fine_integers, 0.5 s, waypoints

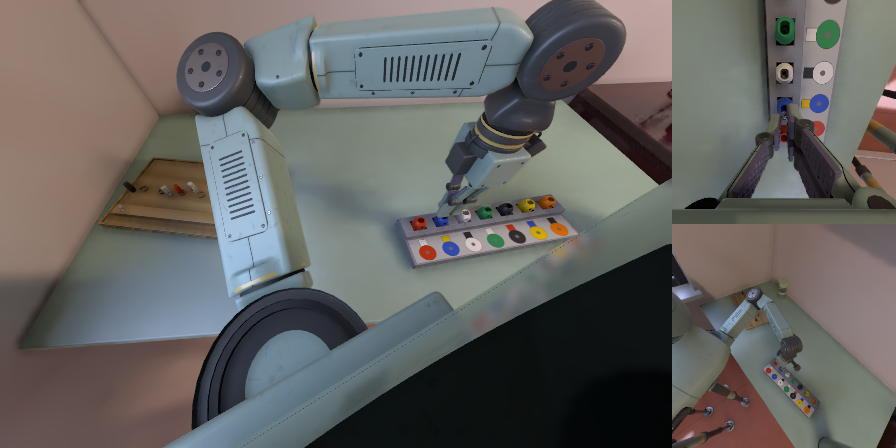R 353 -339 91, 0 1 -100, -96 28 0, 6. Base. Head -27 57. Camera 218 -32 428, 48 -24 -84, -45 -89 0
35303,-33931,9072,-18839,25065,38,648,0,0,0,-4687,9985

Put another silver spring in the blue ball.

35261,-33938,7809,-18840,25092,14,431,5,14,-4,-4685,9985
